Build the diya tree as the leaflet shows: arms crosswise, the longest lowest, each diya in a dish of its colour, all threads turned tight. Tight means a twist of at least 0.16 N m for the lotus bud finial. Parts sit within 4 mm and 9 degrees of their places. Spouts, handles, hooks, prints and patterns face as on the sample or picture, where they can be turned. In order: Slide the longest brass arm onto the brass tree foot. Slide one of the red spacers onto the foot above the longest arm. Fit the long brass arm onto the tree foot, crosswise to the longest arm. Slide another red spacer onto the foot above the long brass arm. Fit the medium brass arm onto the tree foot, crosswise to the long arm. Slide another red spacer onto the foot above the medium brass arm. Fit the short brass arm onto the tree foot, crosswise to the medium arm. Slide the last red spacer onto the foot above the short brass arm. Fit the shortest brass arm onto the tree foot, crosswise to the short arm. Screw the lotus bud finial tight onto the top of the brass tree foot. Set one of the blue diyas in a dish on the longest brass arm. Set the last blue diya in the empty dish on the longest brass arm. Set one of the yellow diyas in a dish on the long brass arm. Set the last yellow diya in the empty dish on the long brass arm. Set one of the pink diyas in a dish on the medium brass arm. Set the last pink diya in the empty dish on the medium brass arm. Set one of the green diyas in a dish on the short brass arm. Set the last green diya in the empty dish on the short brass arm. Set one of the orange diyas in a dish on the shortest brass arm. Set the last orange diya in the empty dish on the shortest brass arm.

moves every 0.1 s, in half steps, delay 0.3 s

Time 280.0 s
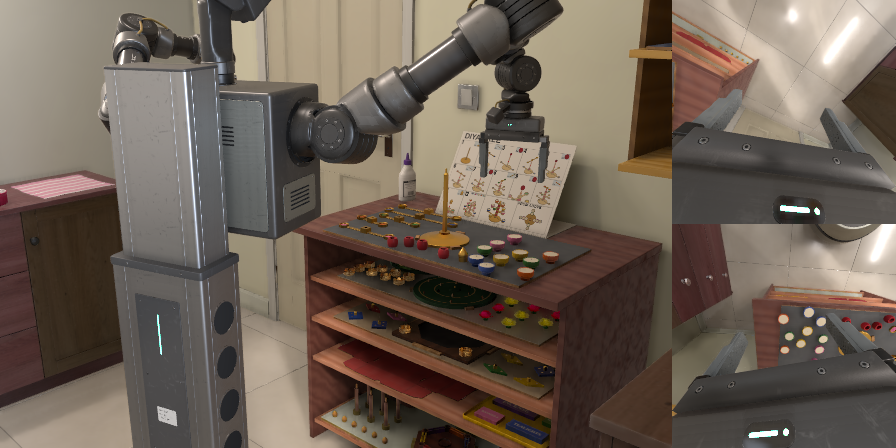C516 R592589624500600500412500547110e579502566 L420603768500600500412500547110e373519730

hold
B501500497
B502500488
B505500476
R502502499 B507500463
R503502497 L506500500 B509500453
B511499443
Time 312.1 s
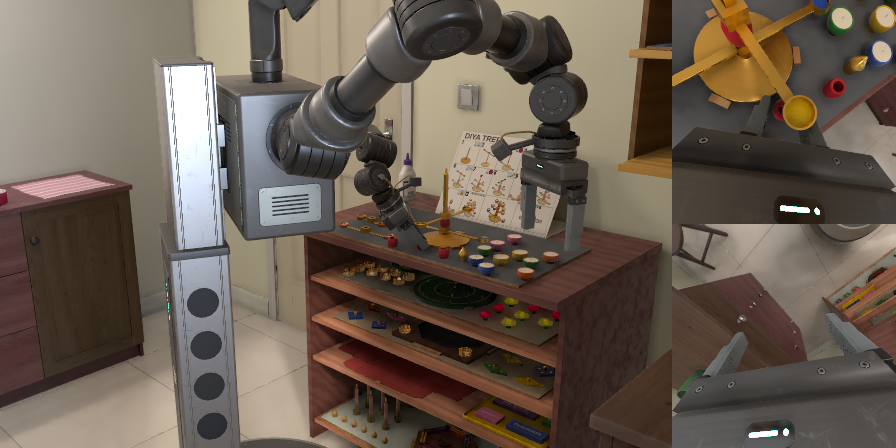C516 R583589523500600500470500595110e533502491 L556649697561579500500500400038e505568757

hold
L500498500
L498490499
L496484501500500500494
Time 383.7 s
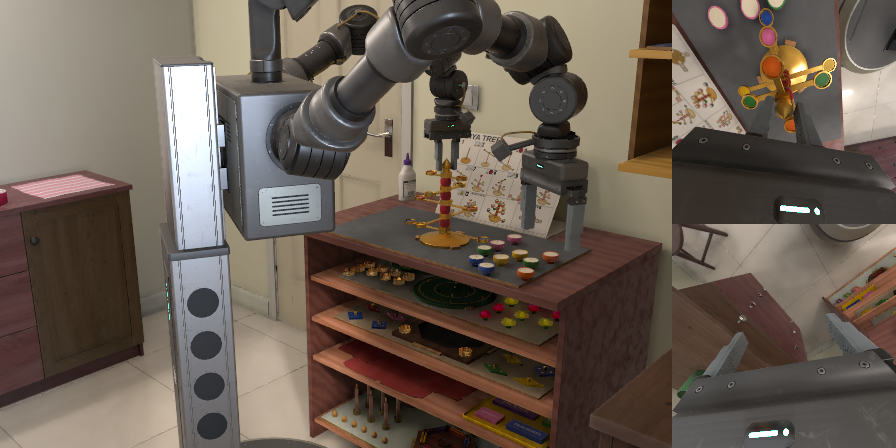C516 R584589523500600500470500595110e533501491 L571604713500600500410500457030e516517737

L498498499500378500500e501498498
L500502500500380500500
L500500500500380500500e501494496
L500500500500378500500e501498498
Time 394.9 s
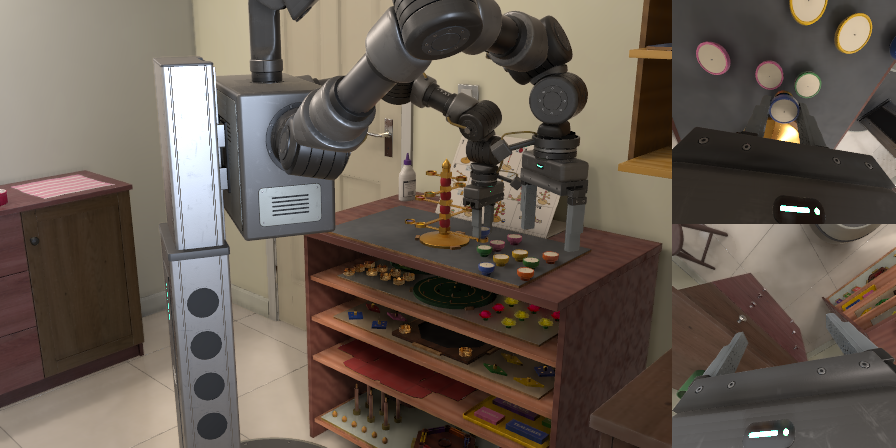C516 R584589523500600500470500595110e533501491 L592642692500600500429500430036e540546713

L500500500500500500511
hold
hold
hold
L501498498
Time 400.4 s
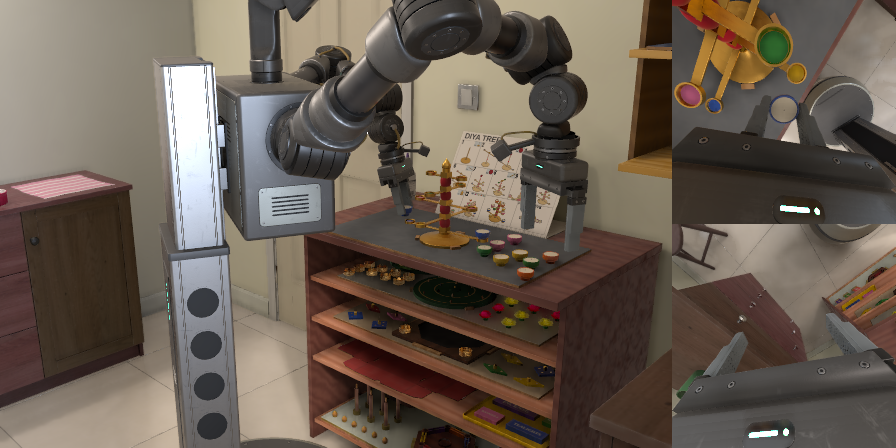C516 R583589523500600500470500595110e533502491 L543629708523596487451500413036e491543765

L537530575502502501500
L533526551
L521516529
L509508511
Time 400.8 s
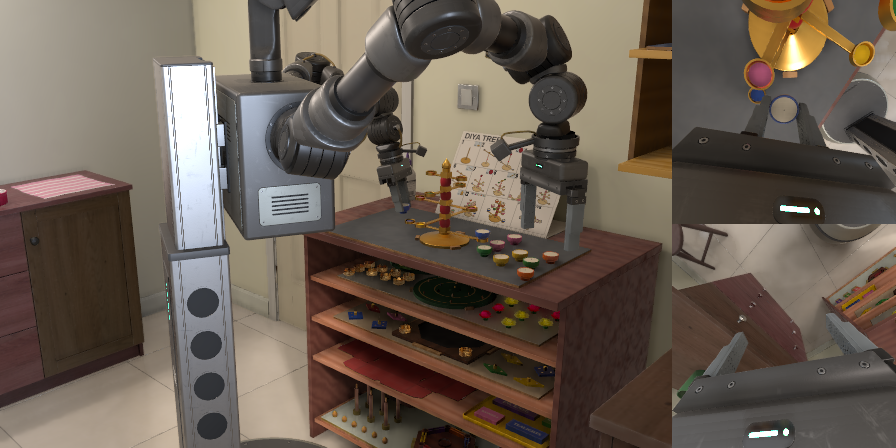C516 R583589523500600500470500595110e533501491 L547635728523596486450499413036e483547769

hold
hold
L500500500
L500502500
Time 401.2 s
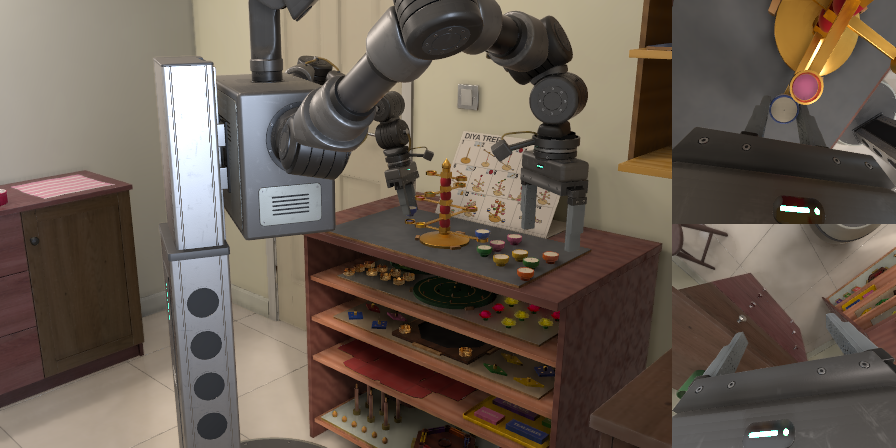C516 R583589523500600500470500595110e533501491 L551638733523597487450500414036e484548768

L500510500
L499518498
L499522498
L500520500
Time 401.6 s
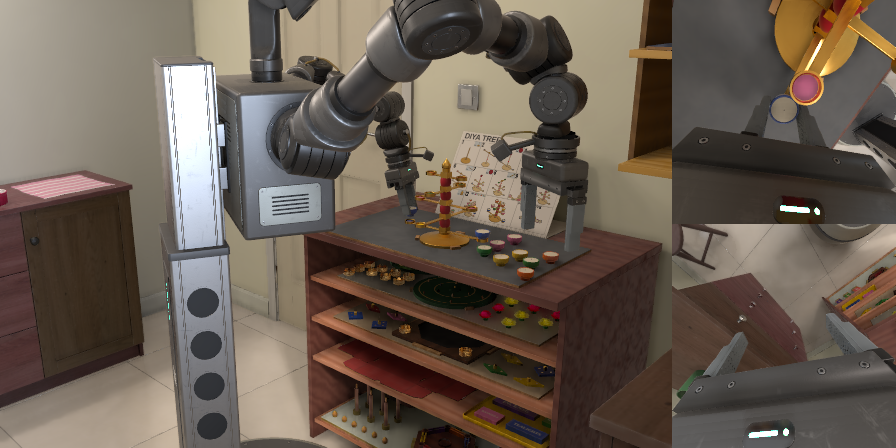C516 R583589523500600500470500595110e533501491 L551639733523597487450500414036e484548768

L500514500
L500506500
hold
hold
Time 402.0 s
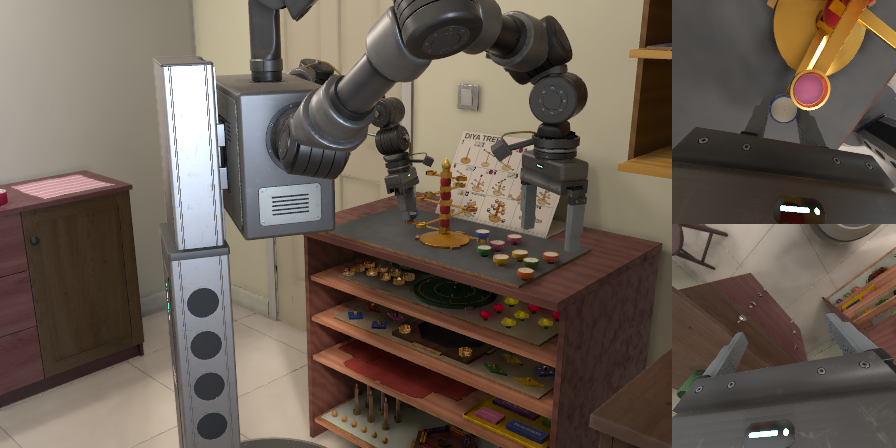C516 R584589523500600500470500595110e533501491 L551642733523597487450500414036e485551768

L500502500499500502511
hold
hold
hold
L500496500
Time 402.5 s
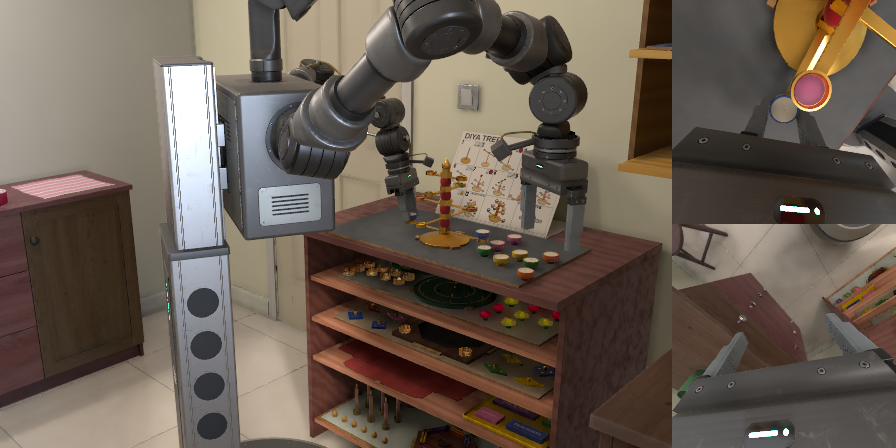C516 R583589523500600500470500595110e533501491 L551642733522597487450500414039e486550768

L507478496
L513460489
L511454484
L493460479501502498500
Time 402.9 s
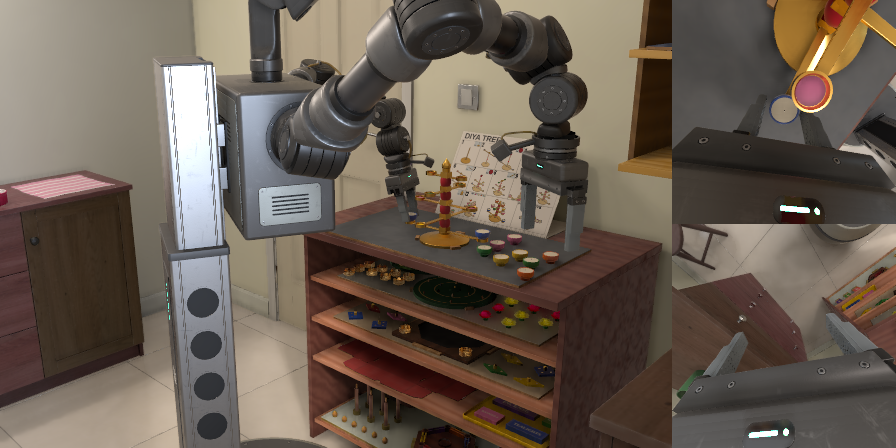C516 R583589523500600500470500595110e533501491 L551641733522597487450499413047e486550768

L465470463499504498500
L439478443499506498500
L440482419499510498500e494486500
L456484398499514498500e529482485
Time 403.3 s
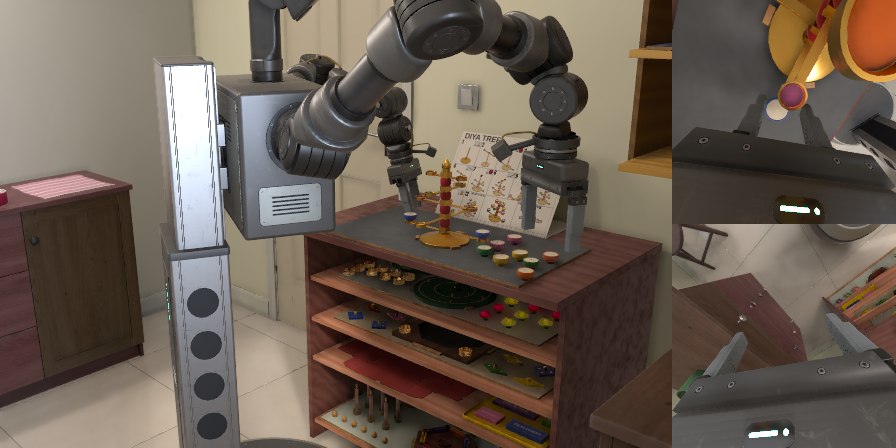C516 R584589523500600500470500595110e533501491 L550634729523596486449500414047e485546768

L481486384498516499500e565478470
L503486380498516499500
L525486384498516499500
L540488389498516499500
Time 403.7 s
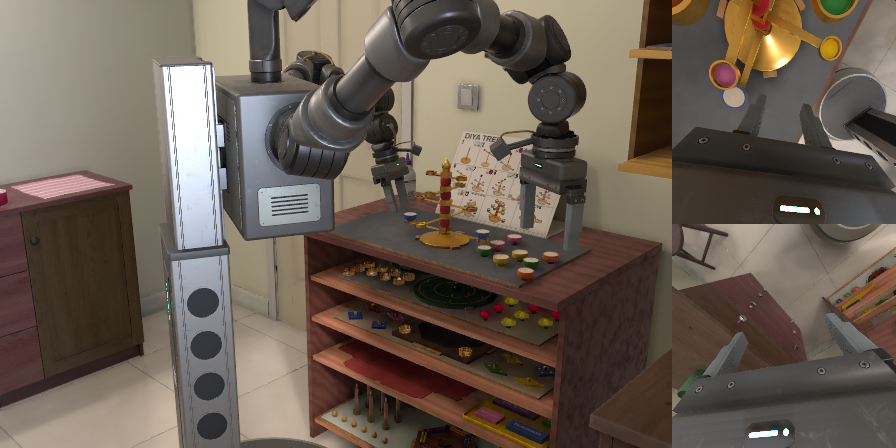C516 R583589523500600500470500595110e533501491 L541630710523596484442500419047e488543766

L560490399498516499500
L577492412498516499500e589488430
L593496429498516499500
L604502442497518497500
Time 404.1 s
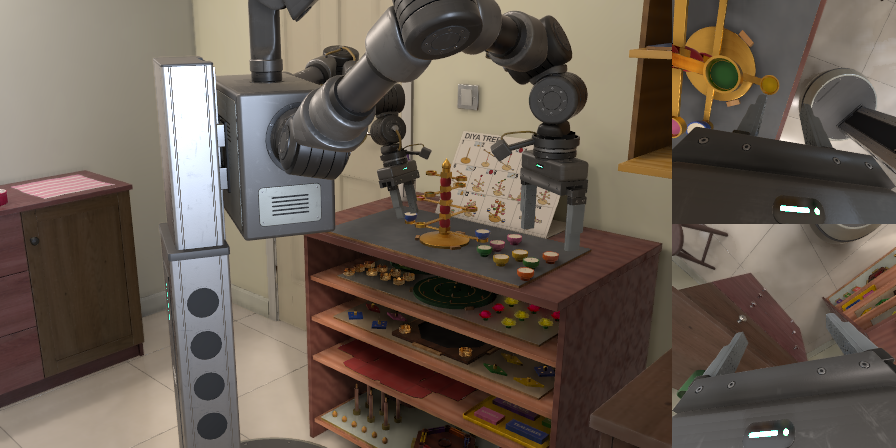C516 R583589523500600500470500595110e533501491 L548628689522596481434500425047e509541754

L610508458497516497500
L615514470497516497500
L617520477497516497500
L616524481495516495500
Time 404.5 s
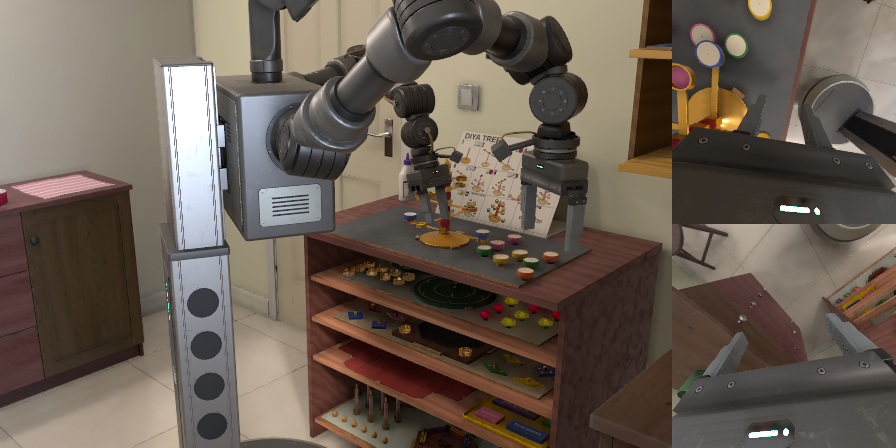C516 R583589523500600500470500595110e533501491 L567628676520595477426499433047e522541741

L614530487495516495500e548528435
L612534492495514495500e544528432
L607538497497514495500
L598542499497512495500
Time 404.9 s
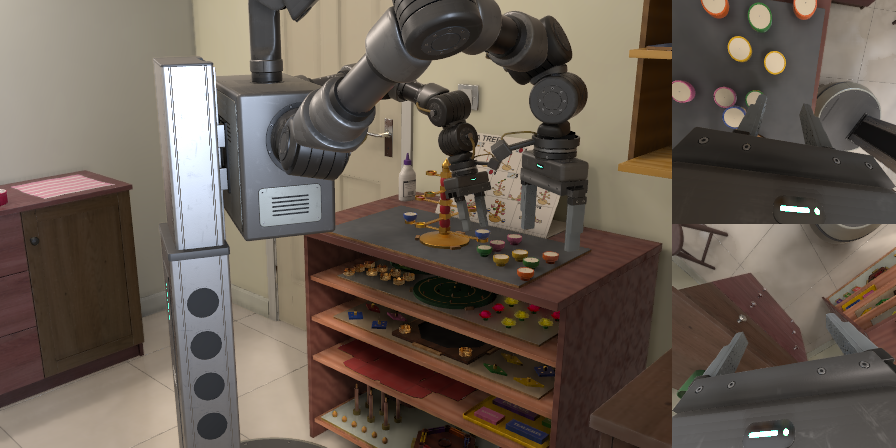C516 R584589523500600500470500595110e533501491 L590633672519594472419499442047e532546729

L577534501497510495500
L551528502497506497500
L524516505
hold
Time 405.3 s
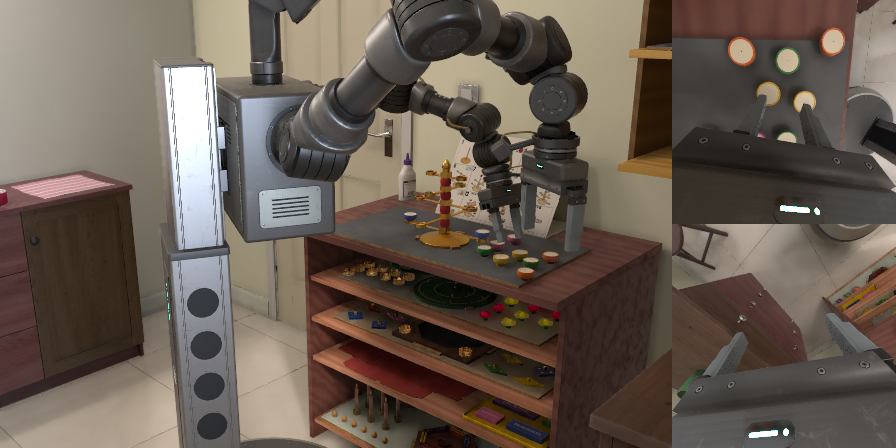C516 R584589523500600500470500595110e532502491 L609640670518593468414499449047e540553714

L501500504501500498500
hold
hold
L499516502
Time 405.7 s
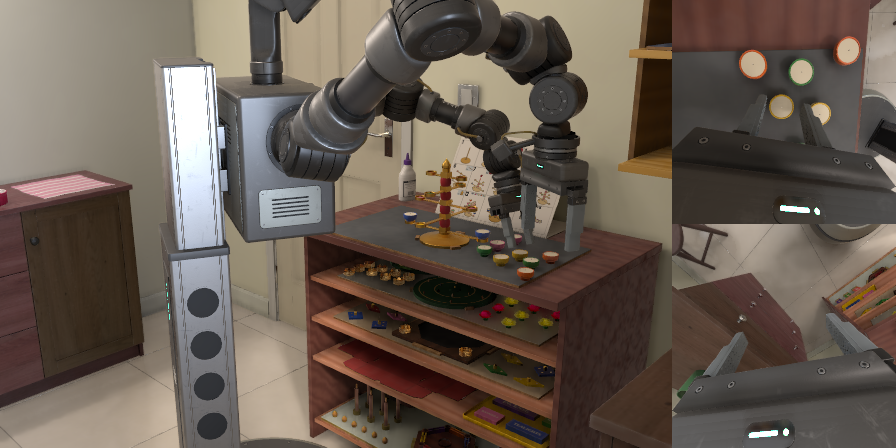C516 R583589523500600500470500595110e532502491 L612642671518593467413500450047e541556711

L501530504
L501540504
L501534502
L500524500
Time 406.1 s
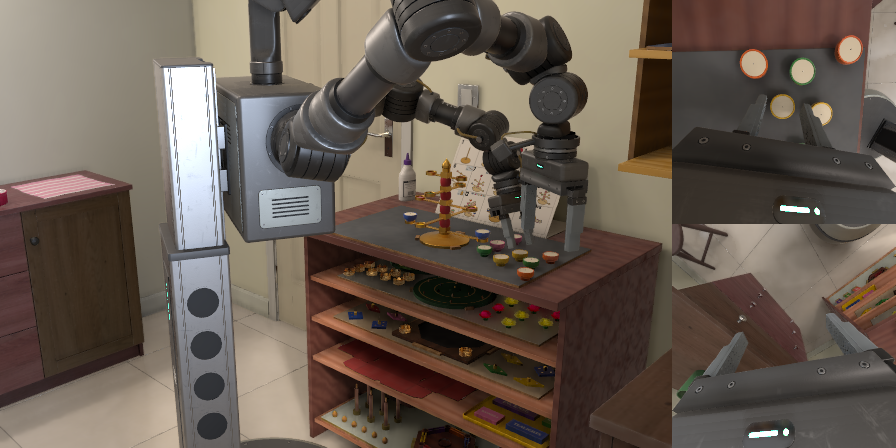C516 R583589523500600500470500595110e532502491 L612645671519593467413500450047e541557711

hold
hold
L498500501500500500486
hold
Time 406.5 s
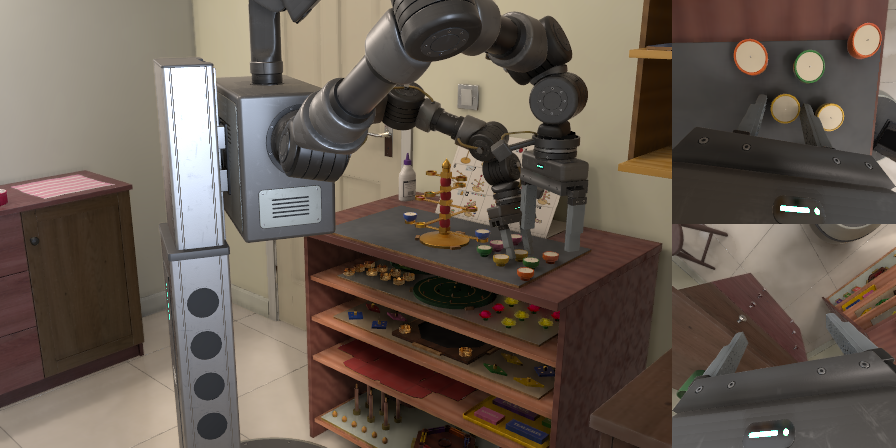C516 R584589523500600500470500595110e532502491 L612649671519593467413500450047e542561710

L500500500
hold
L500496500
L500480506502500501496
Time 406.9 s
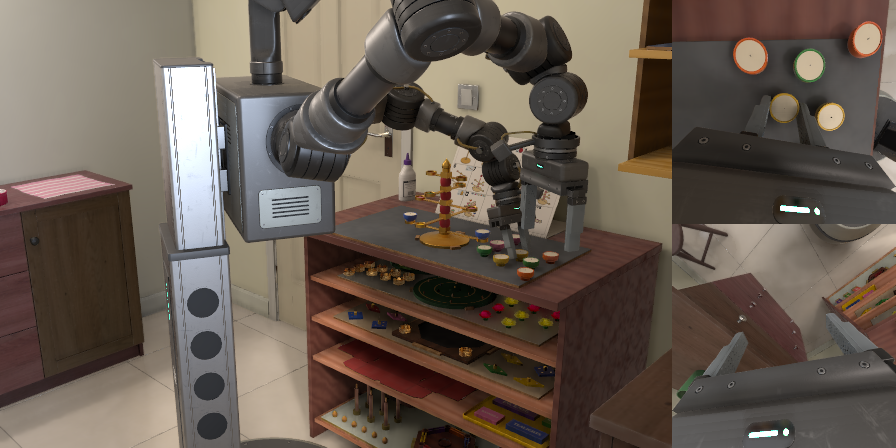C516 R584589523500600500470500595110e532502491 L612650672519593467413500450037e542561710

L499460516502502501500
L501446542500506500500
L501442569500510500500
L500446594500512500500
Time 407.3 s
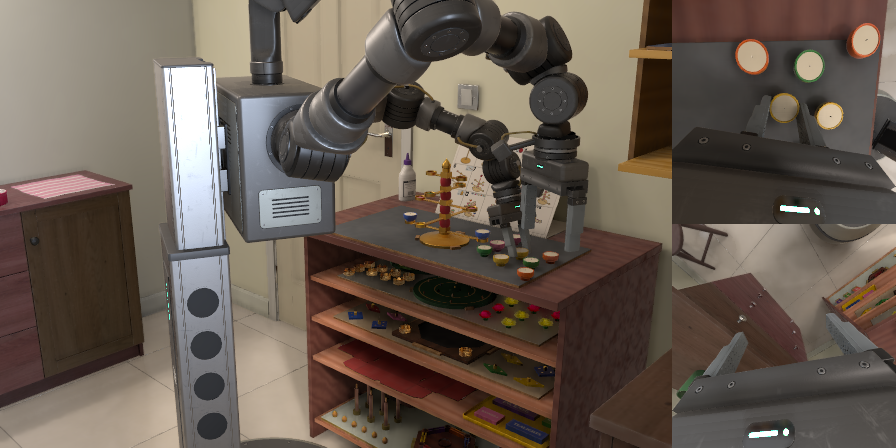C516 R584589523500600500470500595110e532502491 L612646673518593468413500451037e542558711

L498452601502512501500
L495458607501512502500
L489460605502514501500
L478466606502514501500
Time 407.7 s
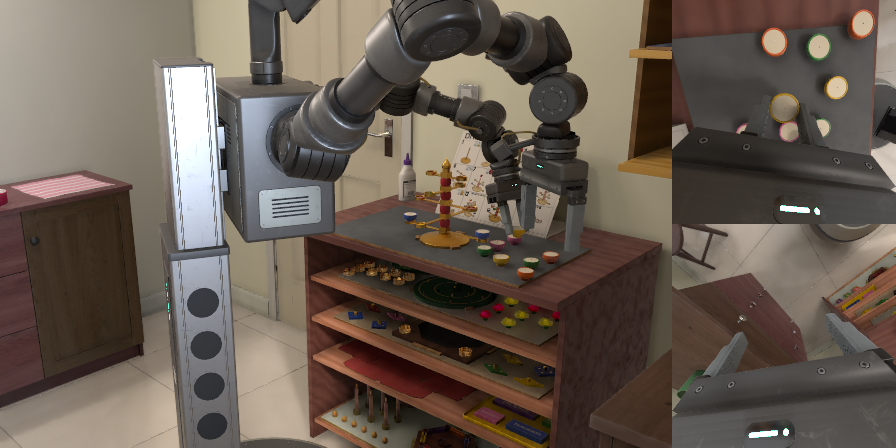C516 R584589523500600500470500595110e532502491 L612636688516593467410500457037e539551717

L468470607500512500500
L456480604499510502500
L449488600498510499500
L446498587498510499500
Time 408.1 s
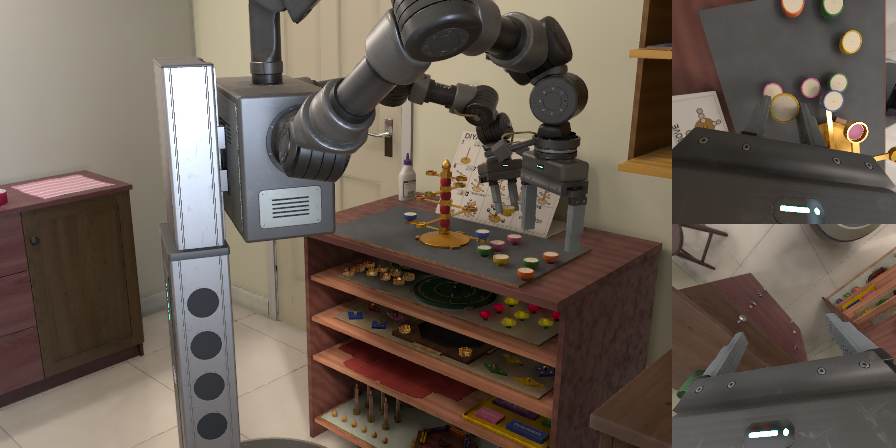C516 R584589523500600500470500595110e532502491 L609629709513593466406500465037e535546723

L446500572498510499500
L449502548500508500500e466494546
L451502528500506500500e464496546
L458502509
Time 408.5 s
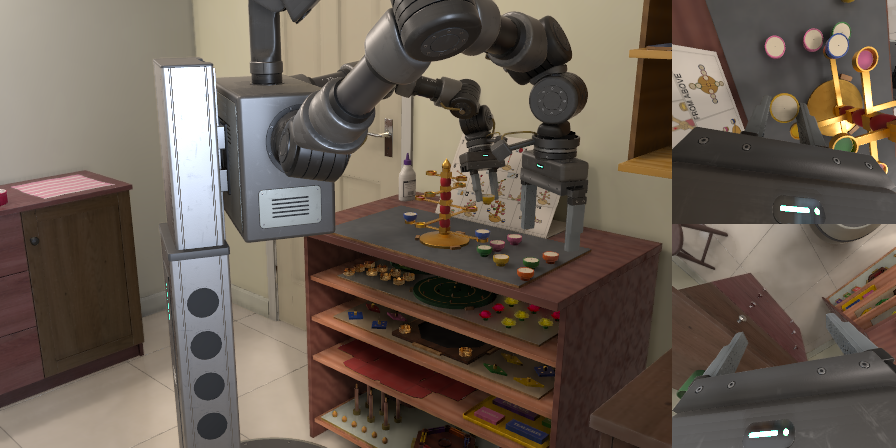C516 R583589523500600500470500595110e532502491 L599628727511593464404500472037e528543734

L468504501
L482502497
L492502498499502502500
hold
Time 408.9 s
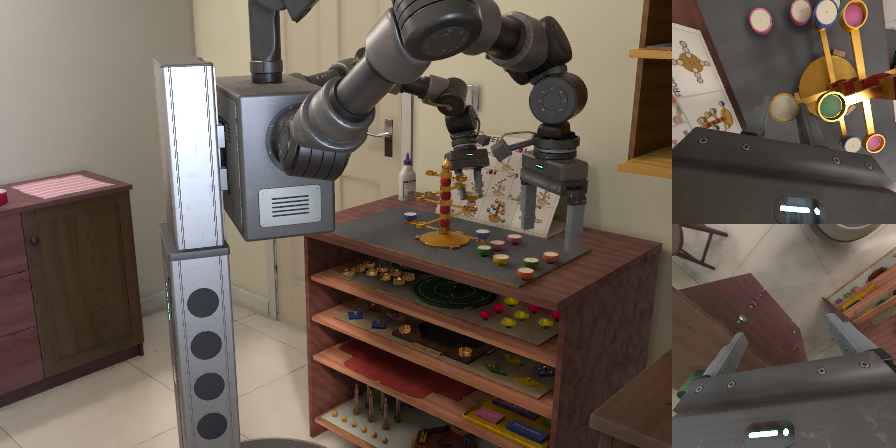C516 R583589523500600500470500595110e533502491 L590628730510593464403500474037e522542742

hold
hold
L498508499
L498516499501498498500
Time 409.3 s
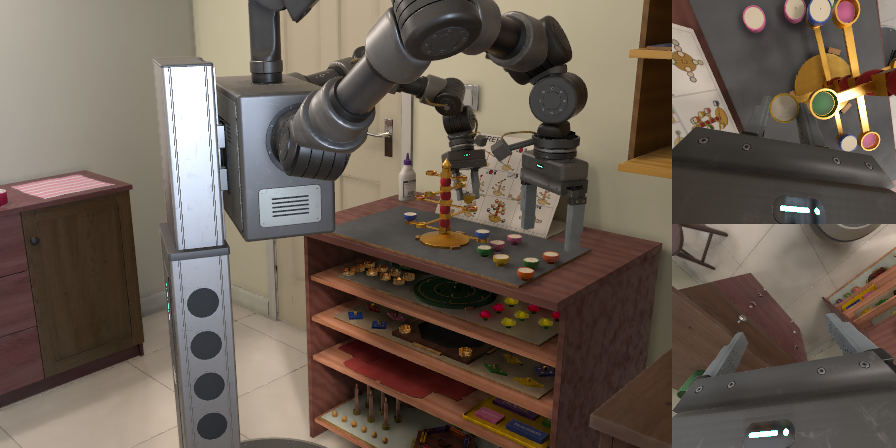C516 R584589523500600500470500595110e533502491 L589628730509593464403500475037e521542742

L498524499
L499522502
L500514500
hold
